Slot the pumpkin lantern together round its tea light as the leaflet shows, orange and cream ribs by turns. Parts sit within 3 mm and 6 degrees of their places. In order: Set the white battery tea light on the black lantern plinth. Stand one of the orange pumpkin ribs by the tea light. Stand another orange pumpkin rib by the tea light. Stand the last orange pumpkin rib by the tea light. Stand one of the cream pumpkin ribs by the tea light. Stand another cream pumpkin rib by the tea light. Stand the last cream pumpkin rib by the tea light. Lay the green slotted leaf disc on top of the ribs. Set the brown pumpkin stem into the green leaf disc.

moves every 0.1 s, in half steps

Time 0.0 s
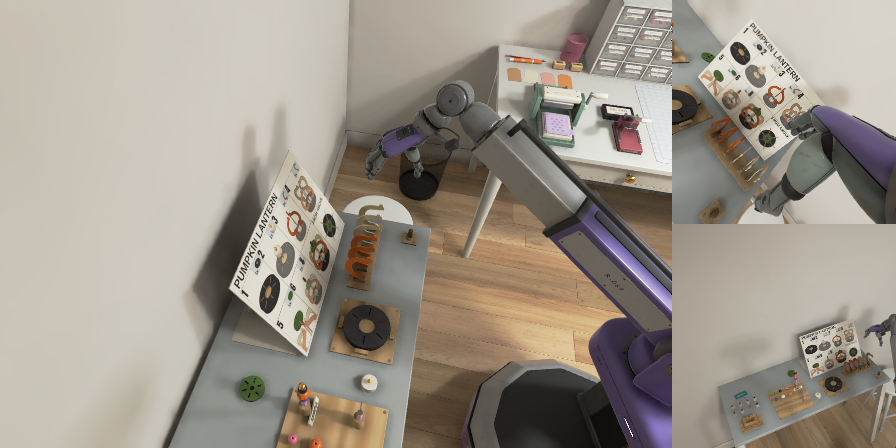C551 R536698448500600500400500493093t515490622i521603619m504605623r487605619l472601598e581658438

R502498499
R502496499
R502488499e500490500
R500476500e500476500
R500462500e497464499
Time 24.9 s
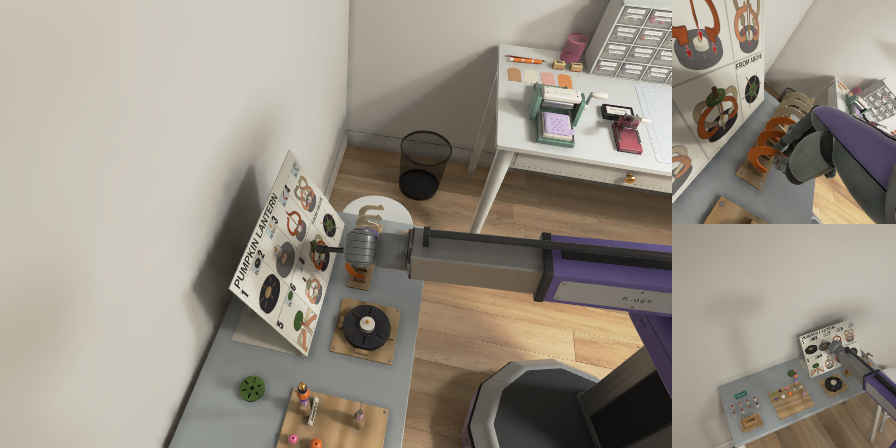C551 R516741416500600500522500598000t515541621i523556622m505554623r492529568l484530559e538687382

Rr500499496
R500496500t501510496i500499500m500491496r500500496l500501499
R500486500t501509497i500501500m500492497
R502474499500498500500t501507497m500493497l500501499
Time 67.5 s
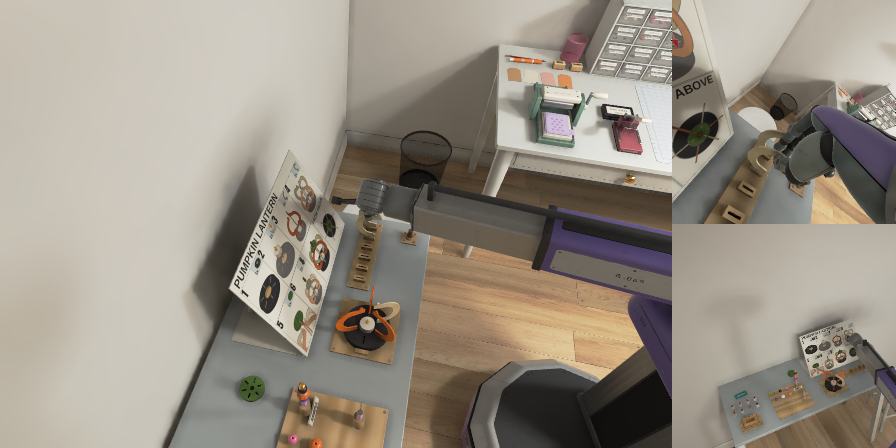C551 R524741451500600500522500598000t516542621i523557621m507555623r492529570l484531561e544687412

Rr500499496
Rr500499496l500500498
Rr500500496l500500498
hold
hold
Rm498490495r500500497
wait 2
R502486499t501510496m499491496r500501498
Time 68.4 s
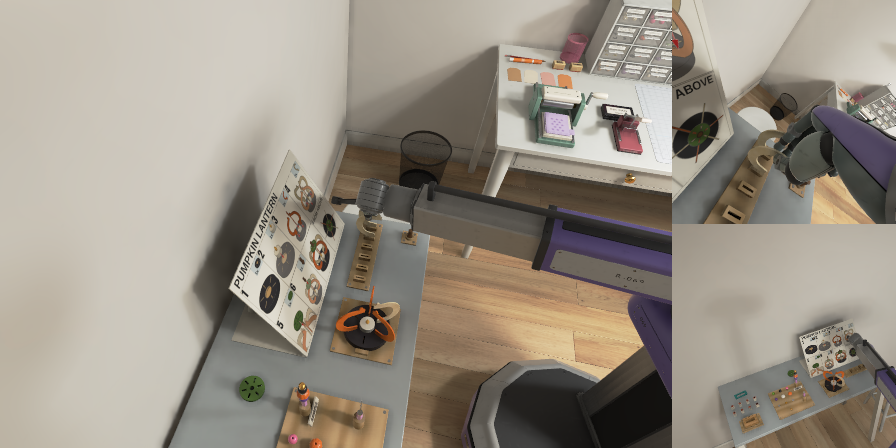C551 R524741451500600500522500598000t515542621i523557621m506555623r492528565l483531556e544687412

R501472497t501508497i500501500m500492496
R498454485t501506498i500501501
R494442468498502501500t500505498i500502501m500493497
R489444436500506500500i500499500
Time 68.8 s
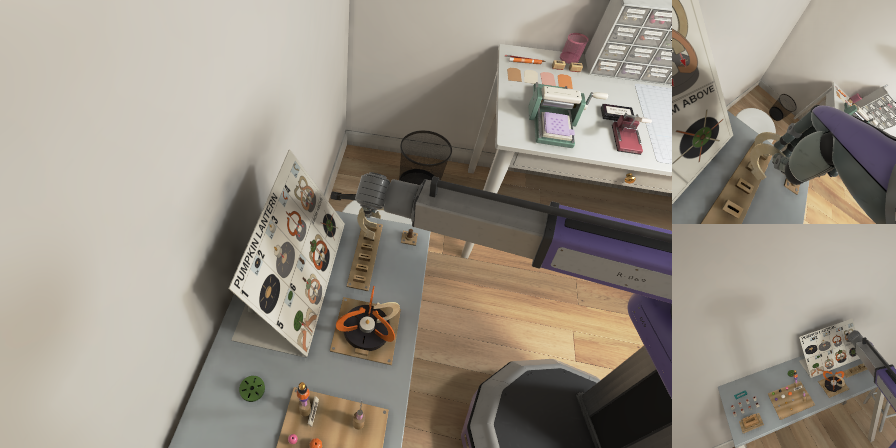C551 R523733448500600500522500598000t516541621i523560622m507553622r492529564l483531556e544681410

R482456410500512500500t499504498m499496498
R478470392500520500500t499504499
R477480387500528500500l500500501
R478490384500530500500l500500502
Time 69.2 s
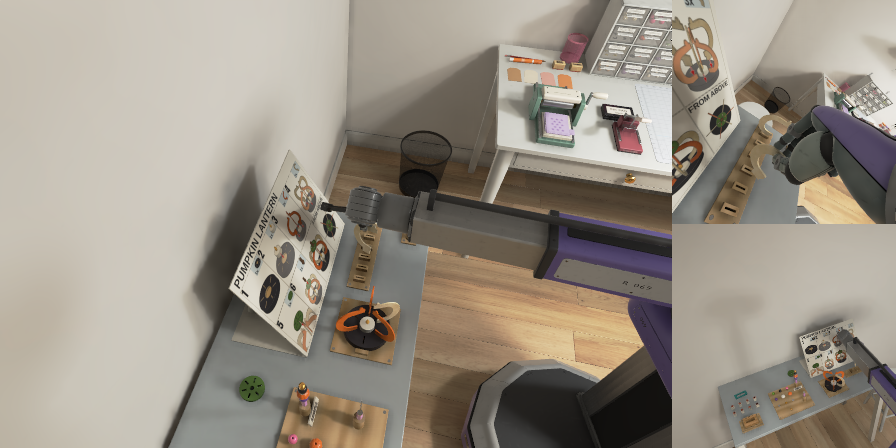C551 R520727431500600500531500595000t516541621i523559622m506553622r492529564l483531556e538675394

R478496384499530498500t498504499m500496499
R480504383497530499500r499500499
R482510384497532499500l501500502
R485518387498534501500t499505498
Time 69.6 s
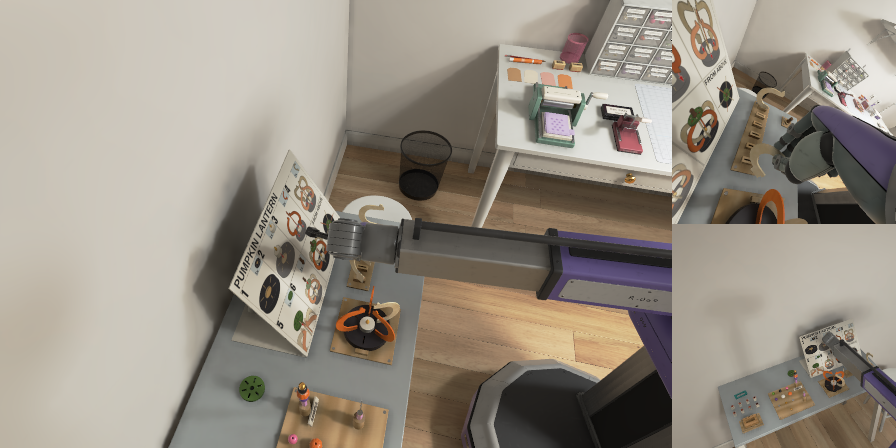C551 R516727406500600501552500585000t516541622i523559622m507553623r492529564l483531557e529676376

R484522395500536500500r500501499
R488528411499528498500
R492528434497516499500
R497520464497508499500
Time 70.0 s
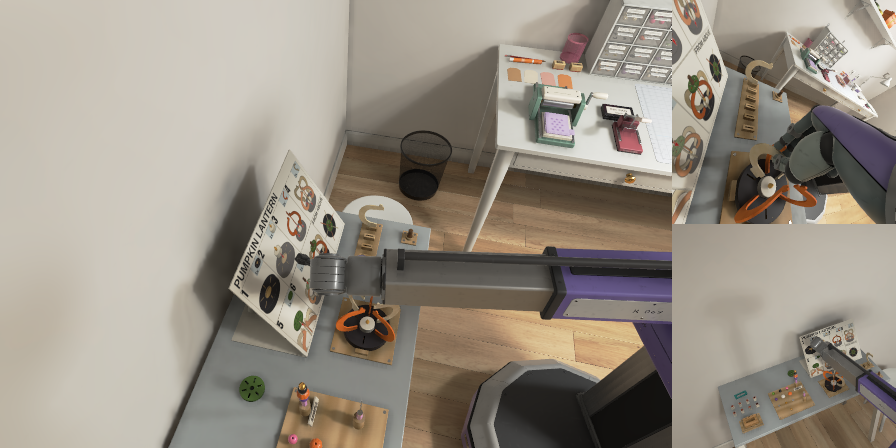C551 R513731390500600501567499575000t516541622i523559622m507553623r492529565l483531557e523680363

hold
hold
hold
hold
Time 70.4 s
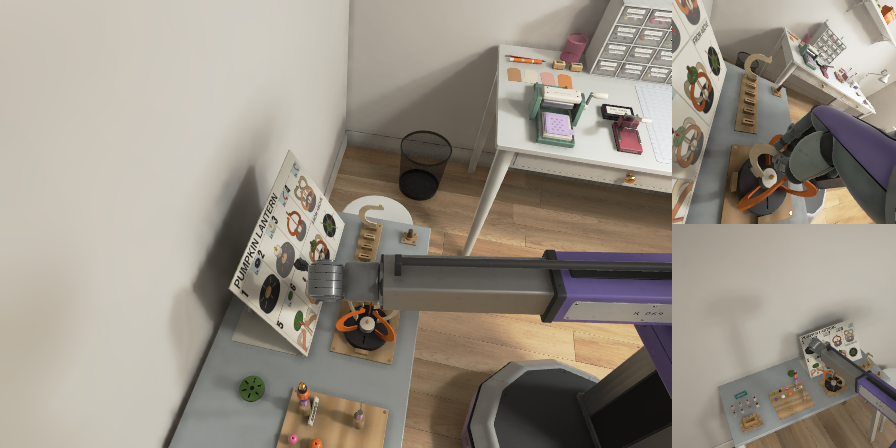C551 R513733386500600500568500573000t516541622i523559622m507553623r492530565l483531558e522681362

R503498501
hold
R504498502
hold
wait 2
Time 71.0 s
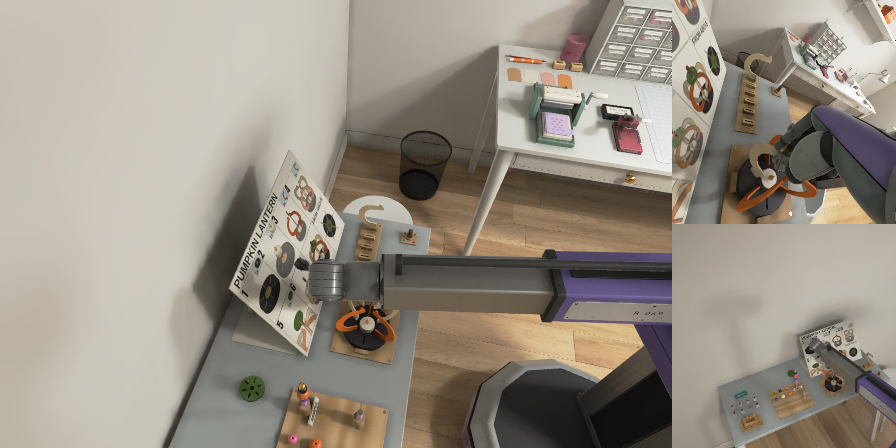C551 R513733387500600500568500573000t516541622i523559622m507553623r492530565l483531558e522681362

R501500502503488501500
R501502502504478500500
R502502499506472499500
R500502500506472499500
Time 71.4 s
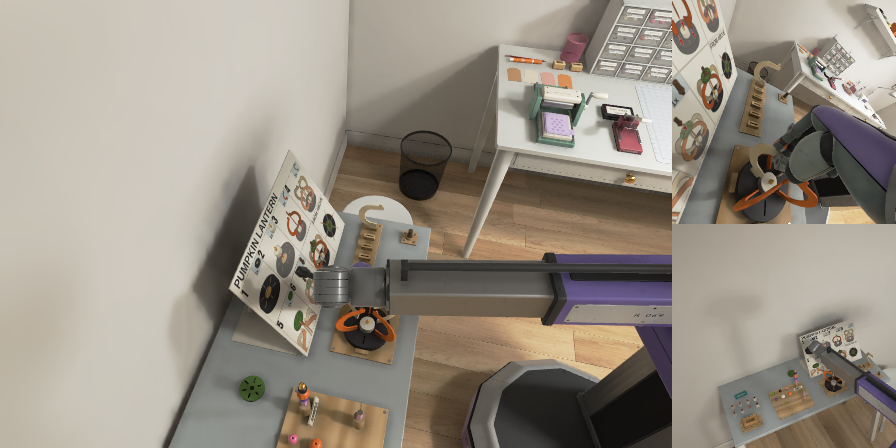C551 R513734387501600503557497582000t516541622i523559622m507553623r492530565l483531558e524682360

R500504500506472499500
R503504501506474499500
R503504501504482500500
R503504501
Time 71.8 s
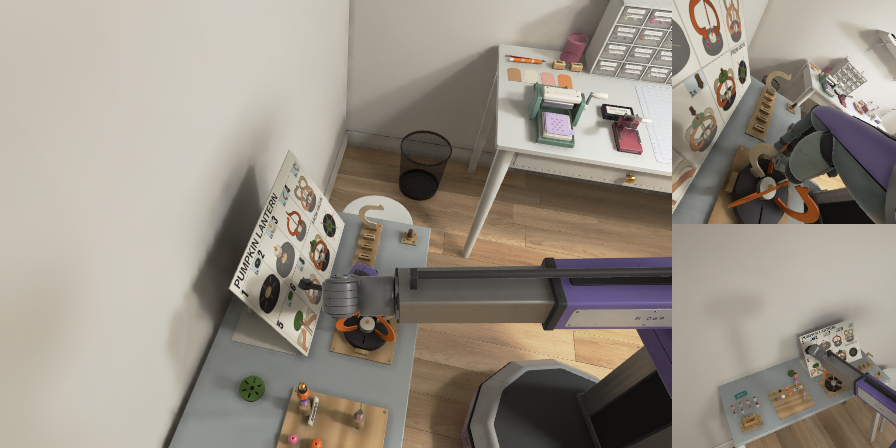C551 R513735387501600506544494589000t516541622i523559622m507553623r492530565l483531558e528684356

R501504502
R501504502
R501506502
R503508501
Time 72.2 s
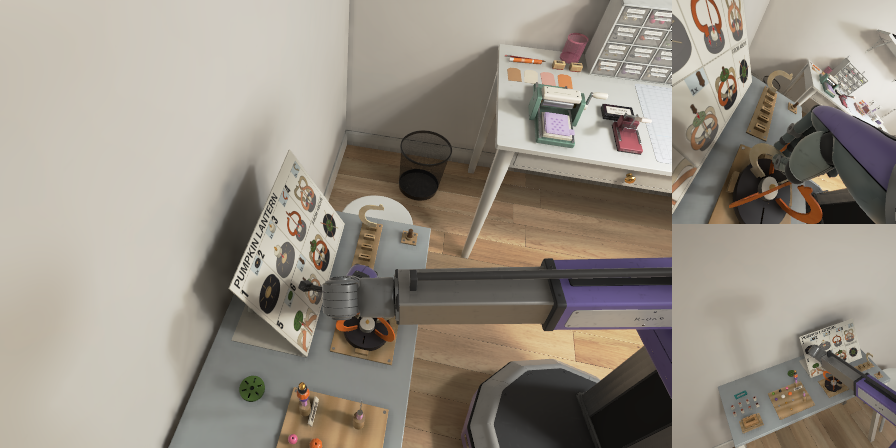C551 R513736387501600507544494589000t516541622i523559622m507553623r492530565l483531558e529685356

hold
hold
hold
R501504502
R501510502
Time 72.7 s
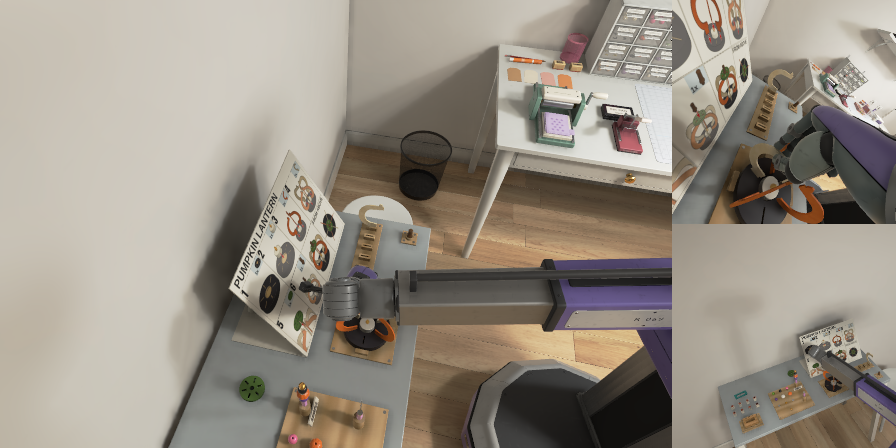C551 R513737387501600507544494589000t516541622i523559622m507553623r492530565l483531558e529686356

R501512502
R503510501
hold
hold
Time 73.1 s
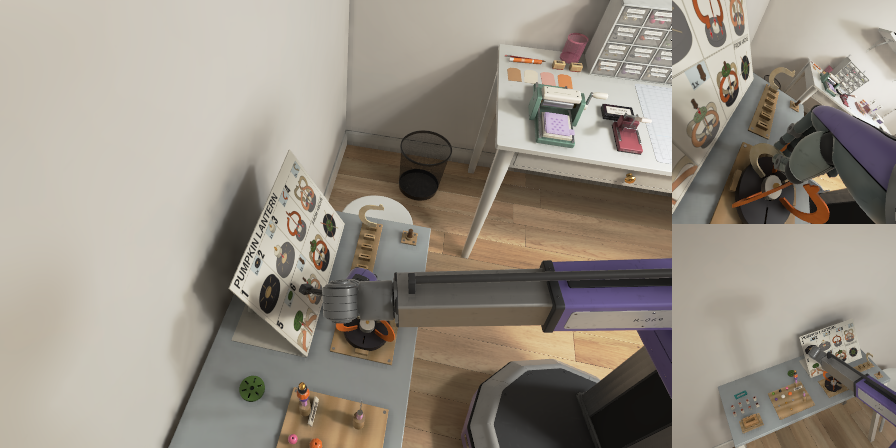C551 R513739387501600507544494589000t516541621i523559622m507553623r492530565l483531558e529688356

hold
Rt499503499m499497499r500500499l500500501
R503502501t500501500i500499500m500499500r500500499
Rt500499500i500501500m500501500r499500500l501500500
Rr499500500l501500500
Rt500499500i500501500r500500499
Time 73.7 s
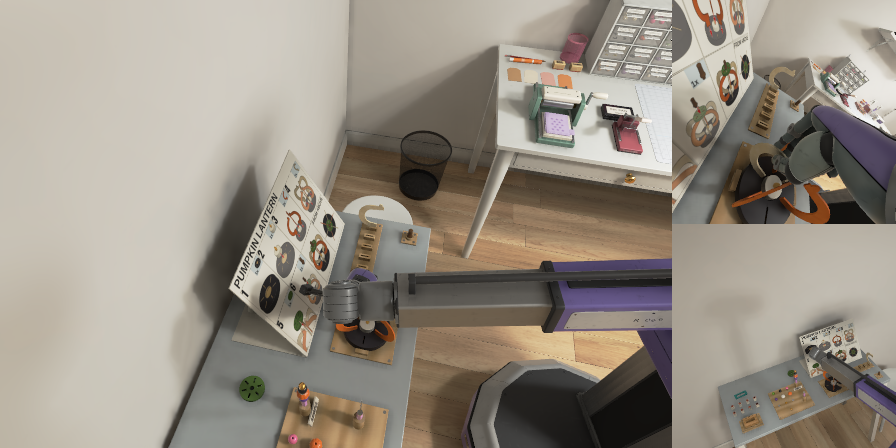C551 R513740387501600507544494589002t516540622i523560622m507554623r492530565l483531557e529688356

R501494502t500499500i500502500m500501500r501500500
R500472507t500497500i500504500m500503500
R498448520500496500500t500496500m500504500
R497442551498492501500t500495500i500503501m500506500r499500503l500501504
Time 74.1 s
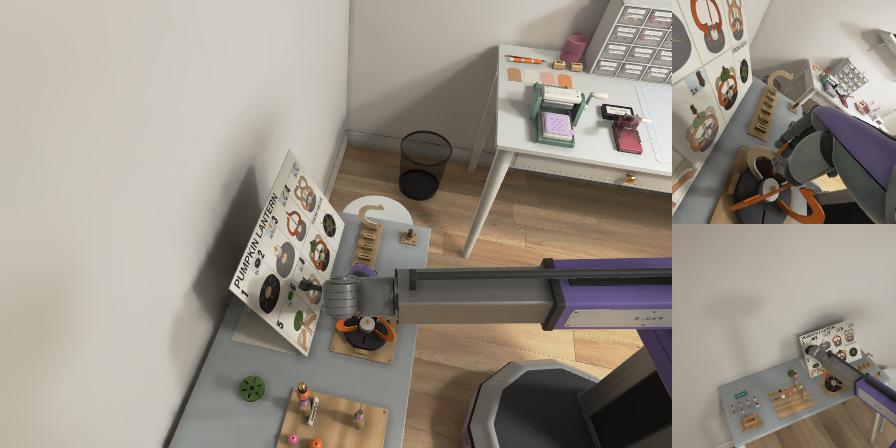C551 R513737388501600507544494590007t516538622i523562622m507556623r493530565l483531558e529684357

R496450585496488500500i500502501m500506500r499501505l500500505
R498466607496486500500t499497500r499501506l499501509
R504478613498488501500r499501505
R511488613498490501500i500499500
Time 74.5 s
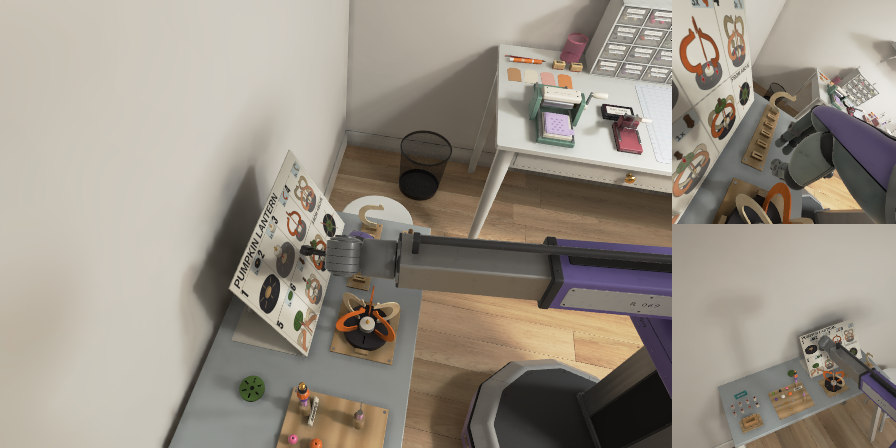C551 R512728407500600504536496593016t515533622i524565623m507563623r492531572l482531565e530677374

R517494612498490501500i500498500r500501503
R523498613498490501500i500498500r500501503l501501502
R526502611498490501500l501501502
R531506610500490500500i500499500r500500502l500501502
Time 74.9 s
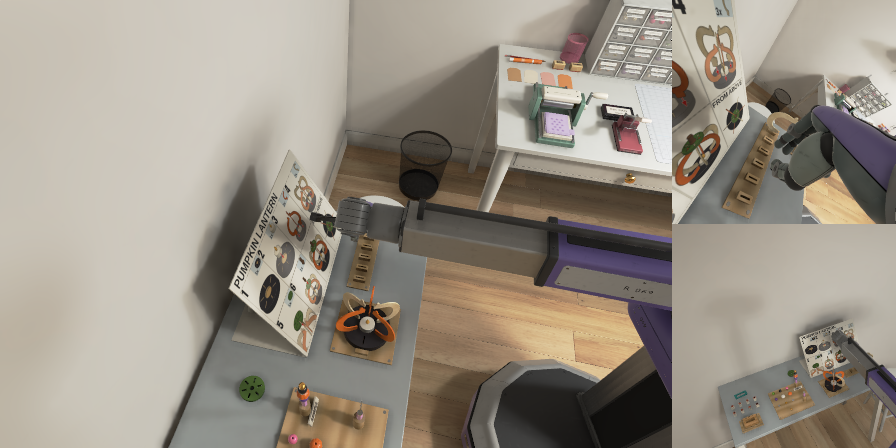C551 R515728429500600502530498595015t515533622i523563623m507563623r492532576l482532568e535676393

R534510608500490500500l500500502
R539516605498490501500r500500501
R540520602498490501500
R539530589l500500501
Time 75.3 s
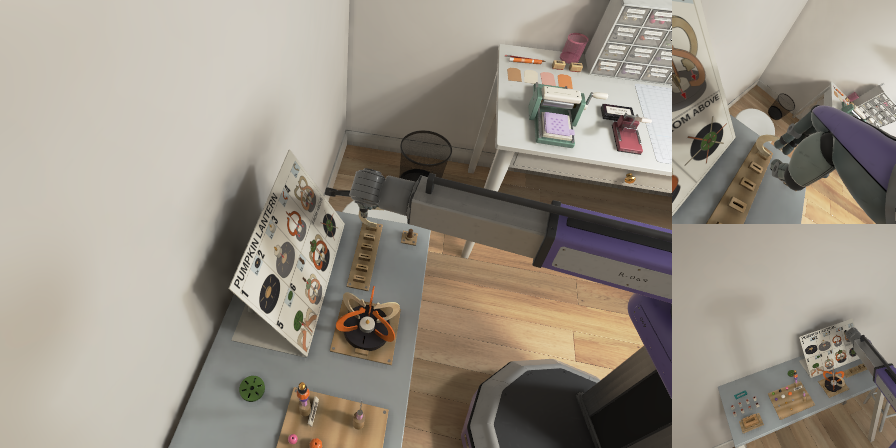C551 R522731449500600500523500597015t515533622i523563623m507563623r492532578l482532570e542679411

R534540573
R522546543
R511542517
R503526501
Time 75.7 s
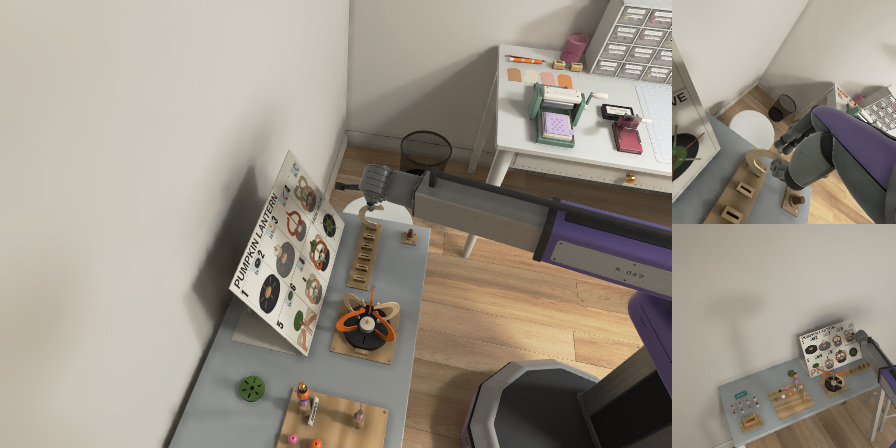C551 R526738459500600500522500598015t515533622i523563623m507563623r492532578l482532570e546686420

hold
R502500499
hold
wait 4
R501498497
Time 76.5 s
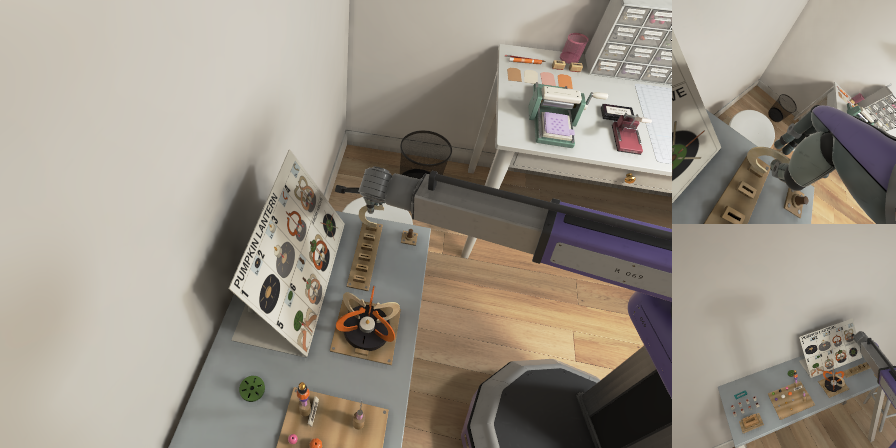C551 R526741460500600501522500597015t515533622i523563623m507563623r492532578l482532570e546687420

hold
hold
hold
Rt500501500i500498499m500497499
R500498500497498499500t500504500i500494499m500494499
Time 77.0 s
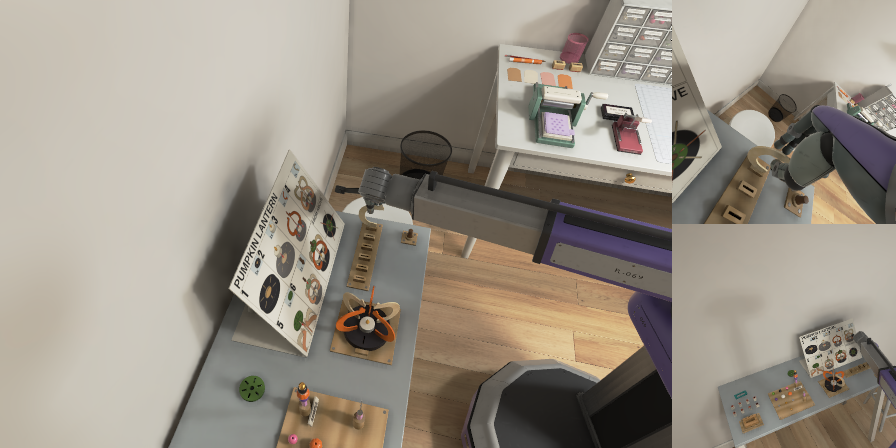C551 R526741459500600500522500597013t515533622i523561622m507561623r492532578l482532570e546687420

Ri500497499
Rt500504500i500499500m500495500
R503498501t500504500i500499499m500496500
Rt500504500i500496499m500496500
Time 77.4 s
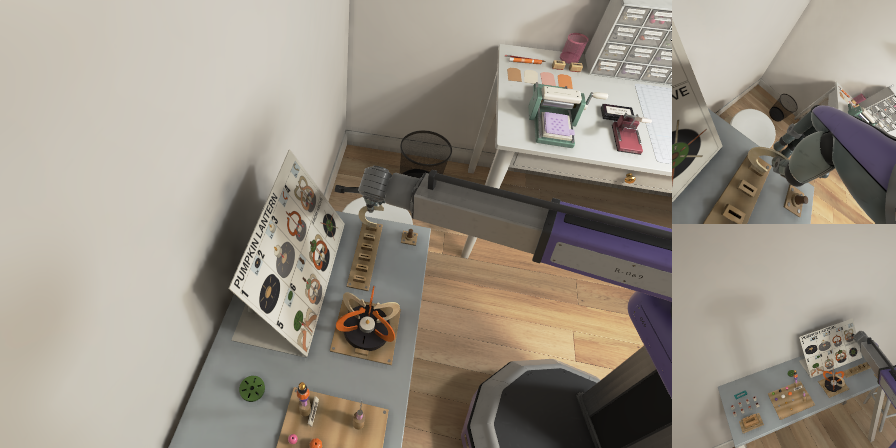C551 R526741459500600499521501598003t515538622i523558622m507555623r492532578l482532570e546687420

Rt500504500i500499500m500496500
Rt500499500i500502501m499500500
Ri500501501
Ri500497499
Ri500496499
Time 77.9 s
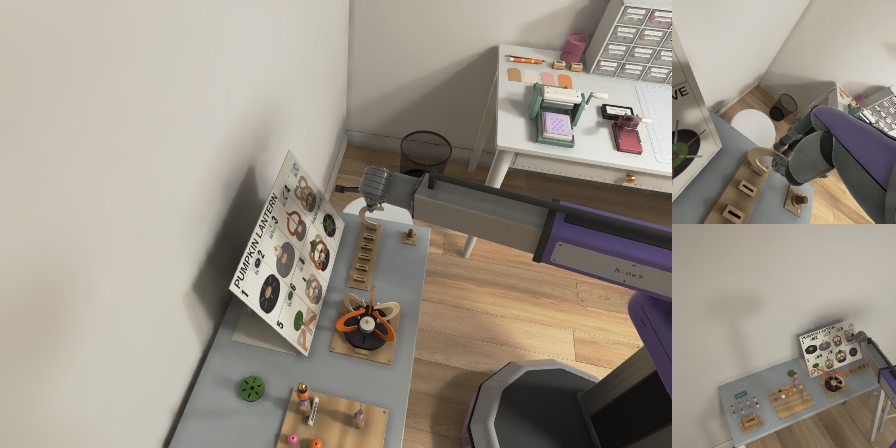C551 R526741459500600499521501598004t515538622i524558622m506555623r492532578l482532570e546687420

Ri500497499
Ri500498499
Rt500503499i500501500m500499499
Rt501509497i499498500m500496498r500499498l501500499
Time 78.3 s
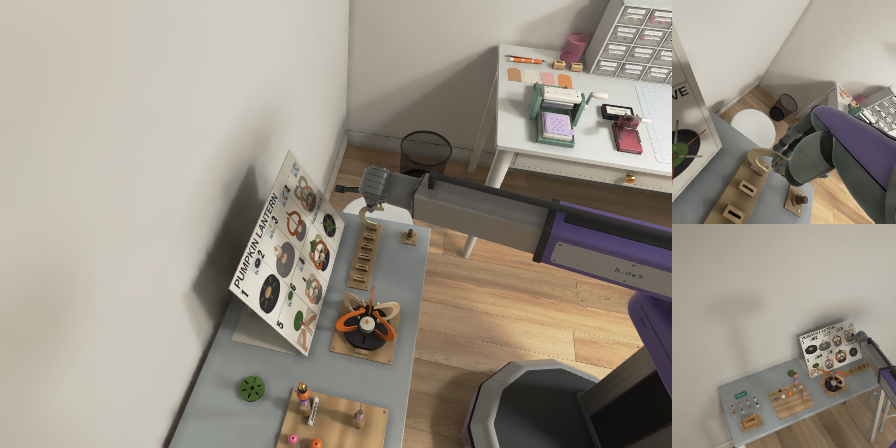C551 R526741459500600499521501598002t515537622i524554621m506555623r492532578l482532570e546687420

Rt502514495i499496499m500494497r500499496l502499496
Rt502514494i499493498m500493497
Rm500492497r500499496l502499496
Ri498493498r500499496l502500496
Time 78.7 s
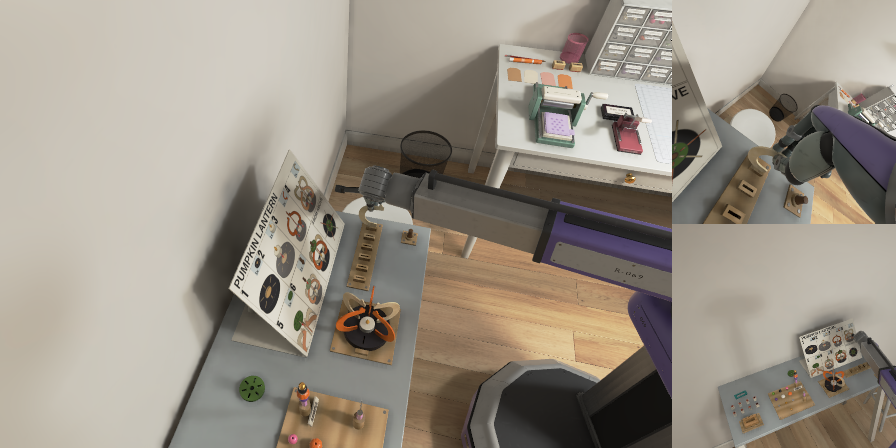C551 R526741459500600499521501598000t515540621i524554621m506554622r492531575l483531566e546687420

Rt501513495r500499496l501500496
Rr500499496l501499496
Rt501514494i499495498r500499496l500499496
R502492499t501512495i500496499m499494497r500499496
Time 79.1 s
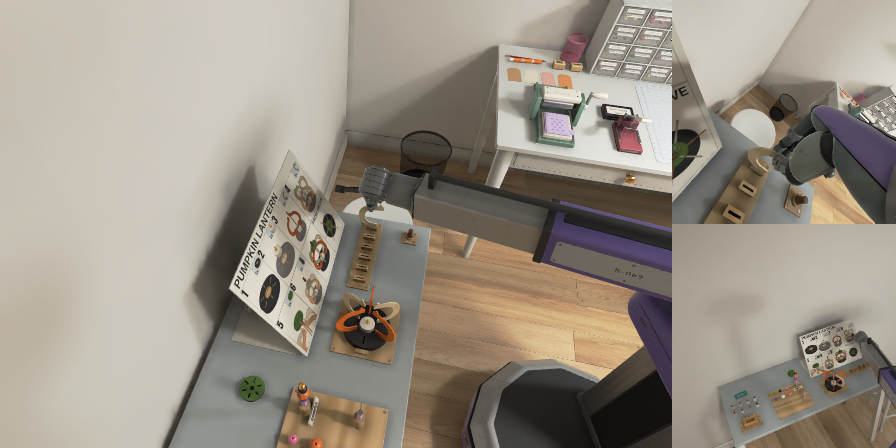C551 R526741459500600499521501598000t515540622i523553621m507553622r492529570l484530560e546687420

R502480499t501511496i500497499m499495497r500499496
R501468497500494500500t501509497m499496498r500500496l501501499
R499460494500482500500i499498499r500500496l501501499
R495454484500470500500t501508497l500501499
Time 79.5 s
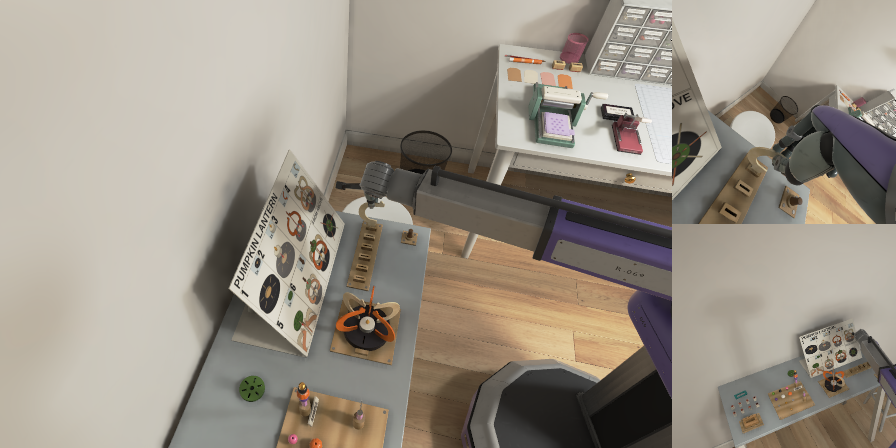C551 R526737459500600499519501598000t515539622i524553621m507553622r492529567l484530558e547683420

R494448471500462500500m499496498r500500497
R490442457501458502500t500507497
R487436445501458502500i500498499
R486434431500458500500l501500501
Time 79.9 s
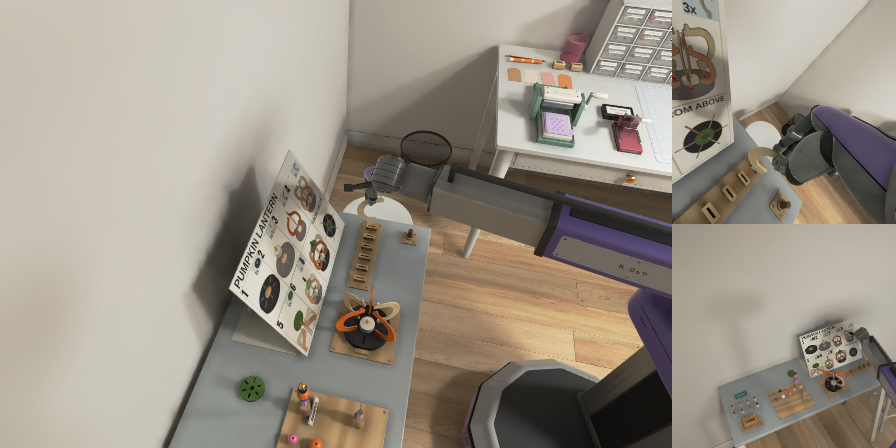C551 R524725451500600500490500599000t515539622i523554621m506553622r492529564l483531557e553674413

R486432420500458500500m500497499l501500502
R485436408500460500500t501507498
R486440401500460500500
R487446395498462501500
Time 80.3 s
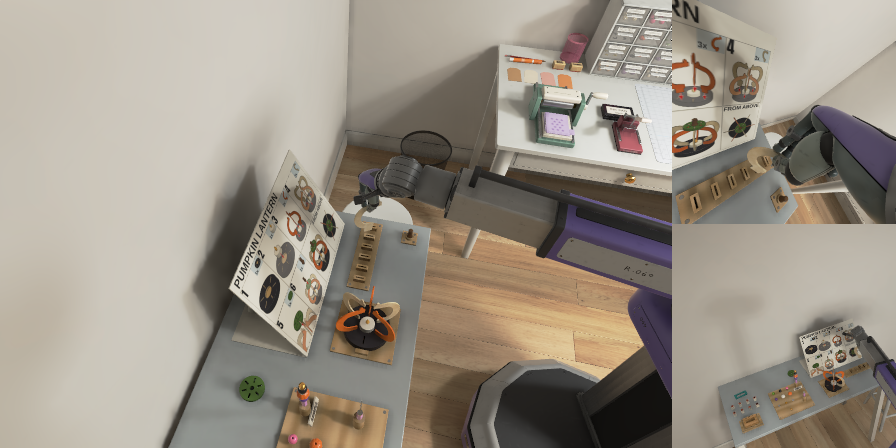C551 R521714437501600501466500594000t515539622i524554621m506554623r492529565l483531557e557663400

R489454391498462501500
R490462389498462501500
R492470385498462501500
R494480384498462501500
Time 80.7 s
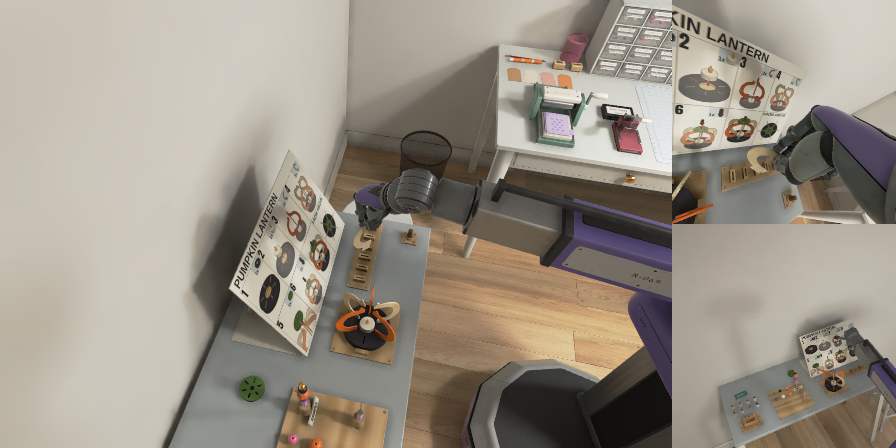C551 R519705415500600501443500582000t515539622i524554621m506554623r492529565l483531557e562657385

R496490380500460500500
R497502382500460500500
R498512386497460499500
R501524396497460499500
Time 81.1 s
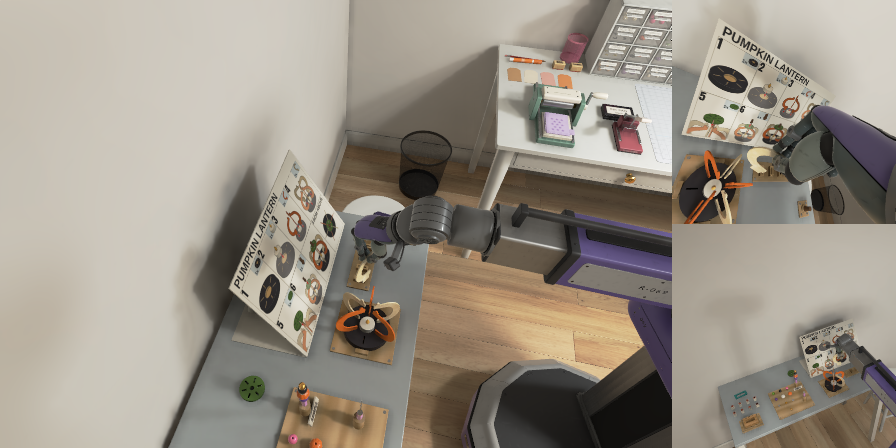C551 R518704392500600502423499564000t515539622i524554621m506554623r492529565l483531557e567657370

R502534405497458499500
R503546418498458501500
R502554435498458501500
R503570456497462499500
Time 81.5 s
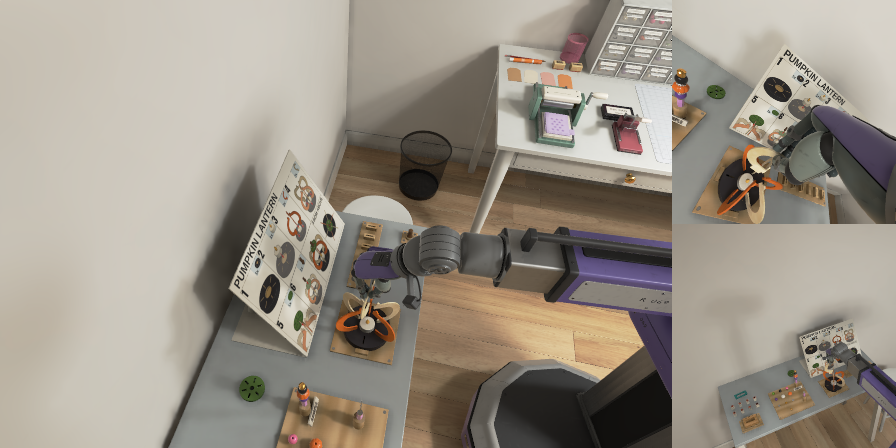C551 R518713372500600502407499536000t515539622i524554621m506554623r492529565l483531557e571663362

R502584477497470499500
R502590492497482499500t500506498m499496498r499501500
R502586499498492501500
R501562502
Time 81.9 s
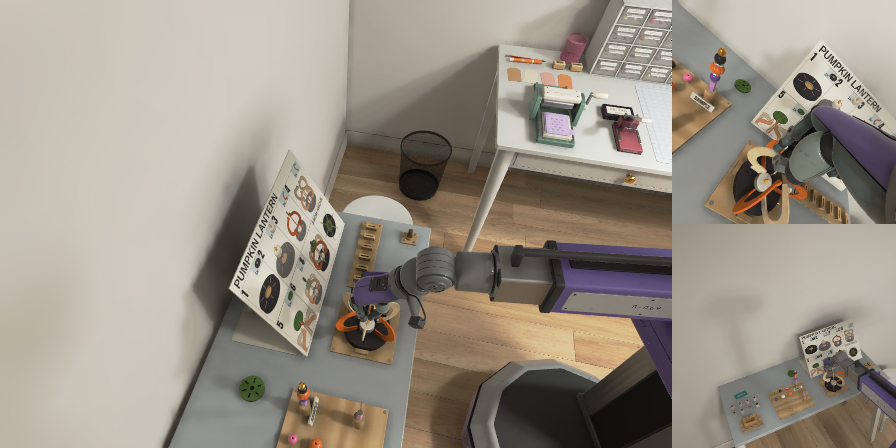C551 R518729369500600501402500522000t515539622i524554621m506553623r492529566l483531558e571677363

R501532502
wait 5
R501498502
hold
hold
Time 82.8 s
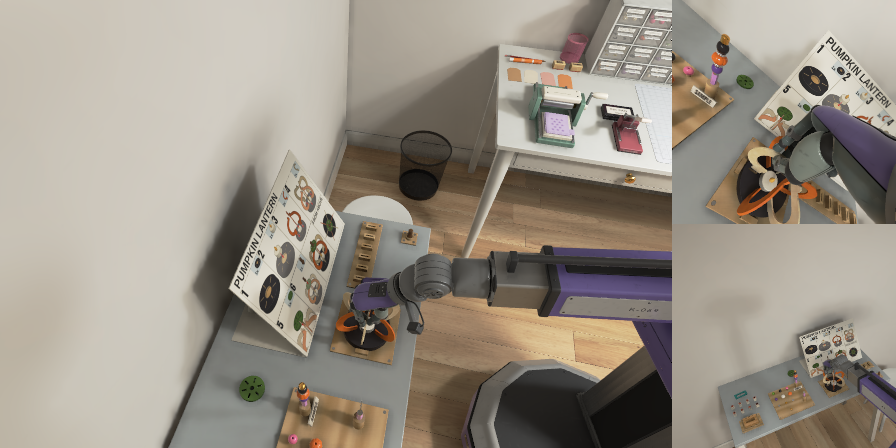C551 R518733369500600501403500522000t515539622i524554621m505553623r492529566l483531558e571680363

R500504504496498498500
R500510504495496496500
R500510504
R501508502
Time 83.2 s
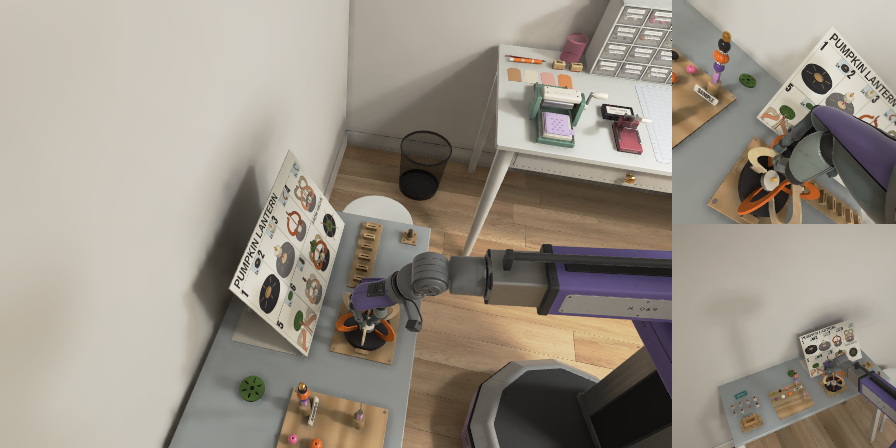C551 R518735369501600498402502521000t515539622i524554621m505553623r492529566l483531558e570681365

R501508502
R501510502
R501508502
hold
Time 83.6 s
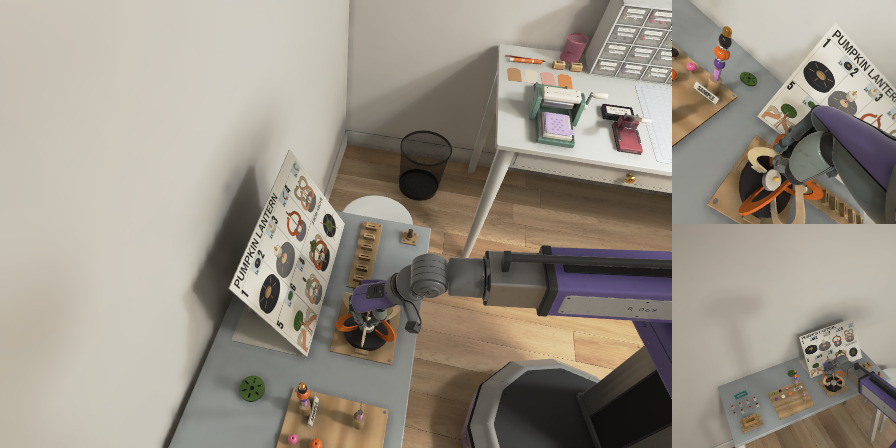C551 R518737370502600498402502521000t515539622i524554621m505553623r492529566l483531558e570683365

hold
hold
R501504502
R501510502
R503512501
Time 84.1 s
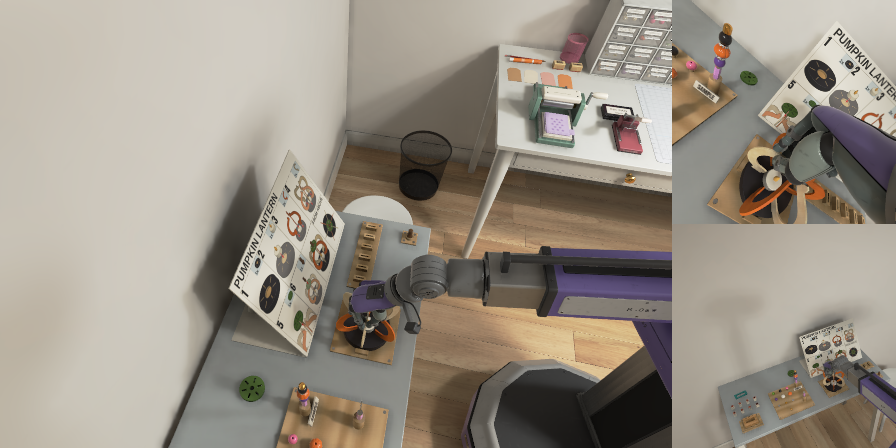C551 R518738370502600498402502521000t515539622i524554621m505553623r492529566l483531558e570684365

R503508501
hold
R500500500
R500500500
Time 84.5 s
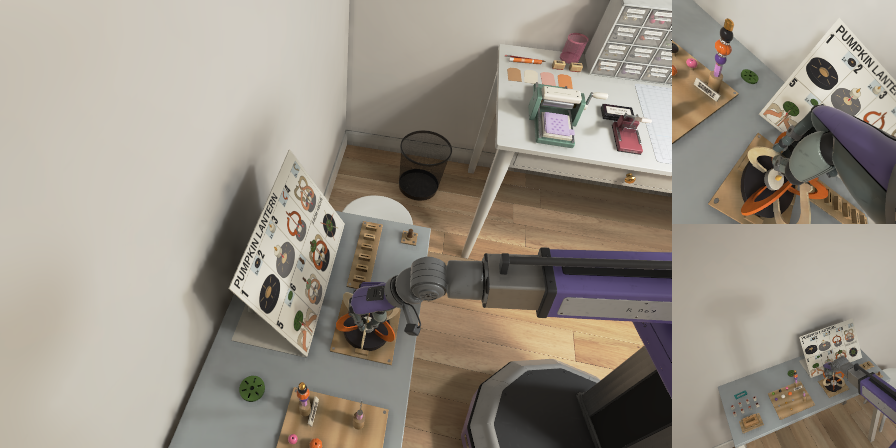C551 R518739370502600498402502521000t515539622i524554621m505553623r492529566l483531558e570685365

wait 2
Rt500503499i500499500m500498499r500500499l500500501
R501500502t499500500i500501500m500501500r500500501l501500500
Rt500499500r499500500l501500500
Rm500501500r500500499l501500500
Rt500499500i500501500m500501500r500500499l499500500
R503496501t500499500m500502500l500500501
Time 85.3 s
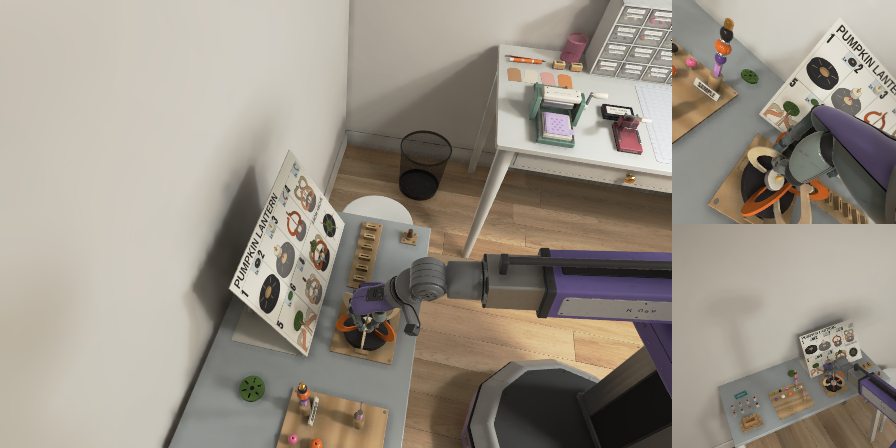C551 R518740370502600498402502521002t515538622i524555621m505555623r492529566l483531558e570685365

R503478501t500495500i500505501m500505500r500500501
R501454502t500495500i500507502m500507500r500500503l500501504
R500422500l500501508
R502400499m501503500r500500503l500500505
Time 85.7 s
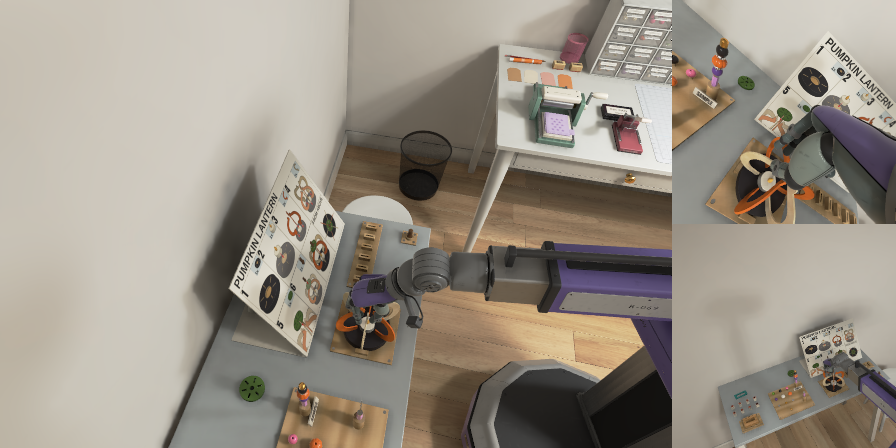C551 R518729370502600499402502521014t515533622i524562623m506562623r492529570l482531563e570679365

R502388499r499500503l500500506
R503392501r499501503l500500505
R501430502r500501503
R501470502r500501503l501501503
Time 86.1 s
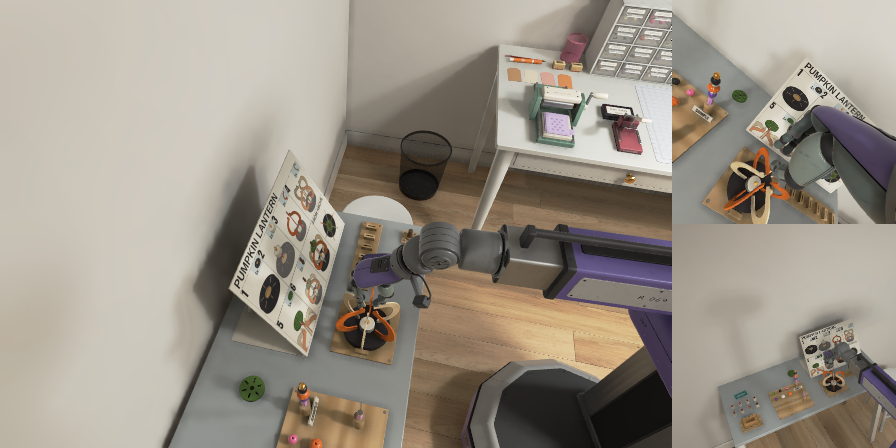C551 R518712370501600499402502521015t515532622i524562623m506562623r492530574l482531568e570663365

Rr500501503l501501502
Rr499501503l501501502
Rl500501502
Rr500500501 B502503500
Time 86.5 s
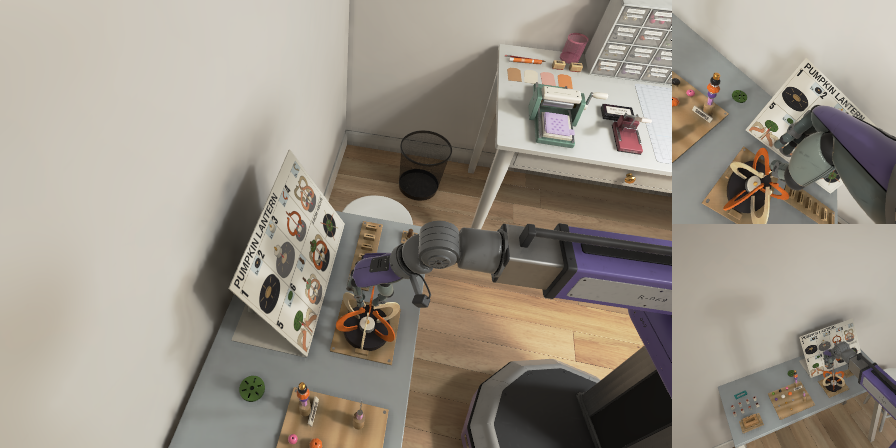C551 R518712370502600498402502521015t515532622i524562623m506562623r491531578l482532570e570662365

B508511500
B517522500
B525533500
R497500495500500500500 B531541500
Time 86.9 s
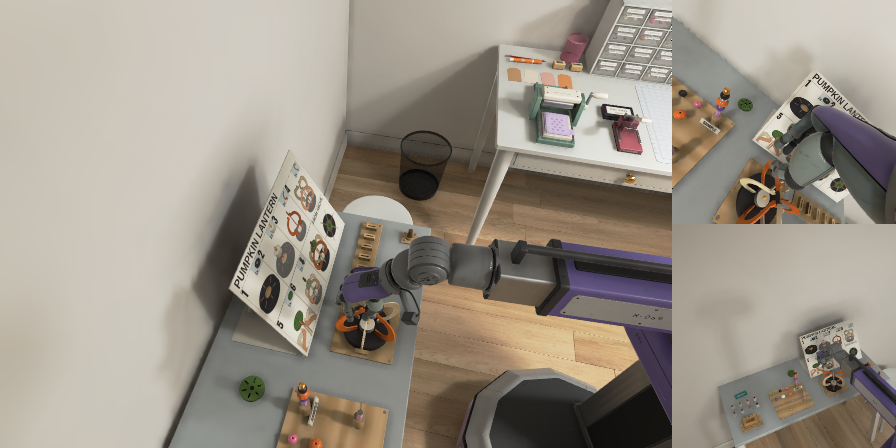C551 R513712361501600498402502521015t515532622i524562623m506562623r491531578l482532570e565662356

B535547500
B536549500
B535548500
B533544500
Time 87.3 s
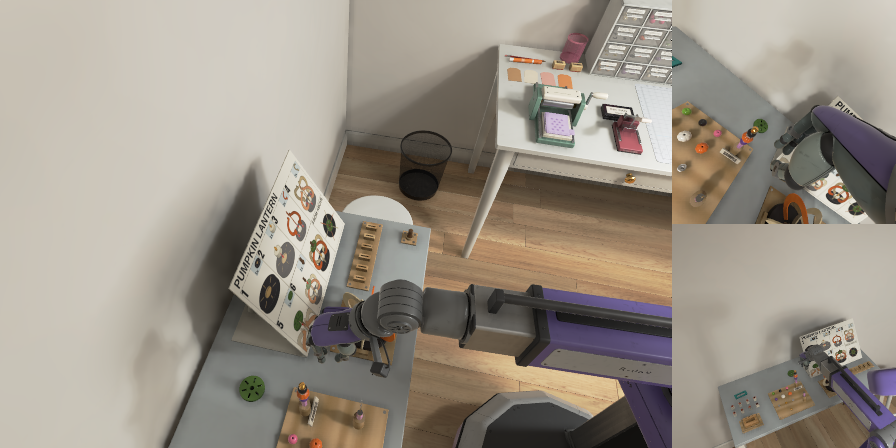C551 R497712337501600498402502521015t515532622i524562623m506562623r492531578l482532570e551662335

B527536500
B520526500
B511515500
hold
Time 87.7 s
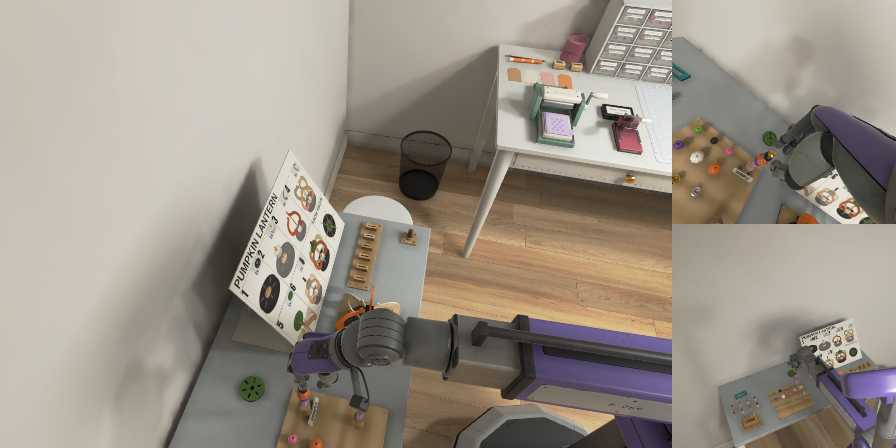C551 R491712327502600498402502521015t515532622i524562623m506562623r492531578l482532570e543662323

hold
hold
hold
R482506494500512500500t500499500i500501500m500502500
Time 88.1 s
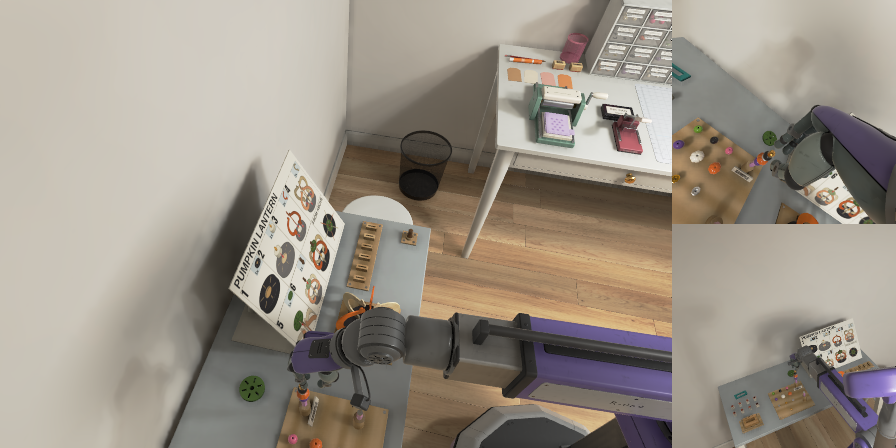C551 R491712327501600498402502521015t515532622i524562623m506562623r492531578l482532570e543662323

R465514489500526500500t500495500i500505500m500505500
R448526485501534502500t500492500i500508500m500508500
R439536486501538502500t500490500i500511500m500510500
R432548493501540502500t500489500i500511500m500511500
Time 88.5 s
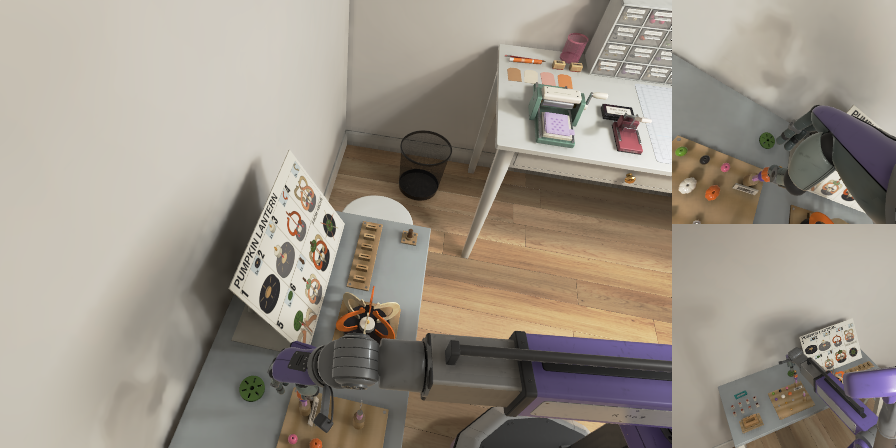C551 R480718325501600498410502543034t515523622i524572623m507572623r492531578l482532570e534666316

R429554499503540501500t500489500i500511500m500511500
R430564508503540501500t500488500i500511500m500511500
R431570517501540502500t500489500i500511500m500510500
R435578528501540502500
